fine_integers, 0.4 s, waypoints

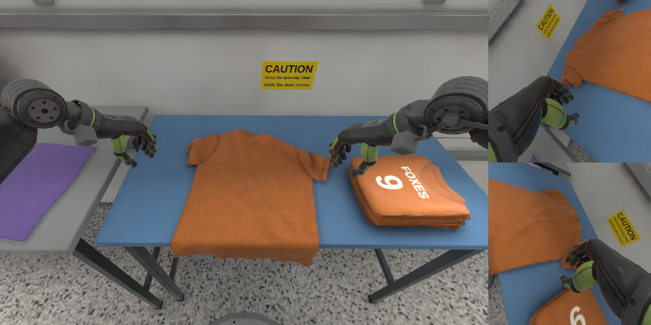R 438 -235 894, -5 -4 -100, 76 65 -6, 30, tips 15 25 124, 21 70 125, 4 69 125, -12 70 122, -28 72 109. L 480 255 883, 0 0 -100, -77 64 0, 30, tips 15 -24 125, 21 -70 126, 4 -69 125, -13 -70 122, -28 -72 110. Base. Head 0 47. Camera 101 0 1269, 68 0 -73, 0 -100 0
43813,-23534,89406,-13088,-28260,808,2994,1524,2454,12429,2136,6962,12514,431,6935,12520,-1242,6967,12189,-2782,7158,10896,47965,25534,88254,13335,-28431,-2,3020,1523,-2425,12469,2055,-6976,12565,409,-6914,12548,-1250,-6998,12171,-2750,-7153,10956,0,0,0,17,8188

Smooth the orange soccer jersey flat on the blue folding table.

54509,-24826,84580,-18091,-25721,1346,2990,1514,2466,12429,2089,7029,12517,427,7006,12508,-1239,6971,12186,-2815,7099,10921,58021,20417,82628,18808,-25869,-1681,3031,1542,-2417,12482,2069,-7039,12507,412,-6909,12551,-1202,-6958,12187,-2805,-7115,10918,-2,-2,1,-3,8199
